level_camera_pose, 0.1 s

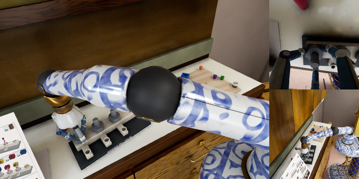R -260 503 380, 0 100 0, 99 0 16, 40, tips 0 -27 146, 27 10 146, -21 18 146. Base. Camera 562, -6 62 78, 100 9 0
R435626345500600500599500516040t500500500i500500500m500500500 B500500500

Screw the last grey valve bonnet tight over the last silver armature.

R435625345500600500599500516025t500513495i481494491m513486492
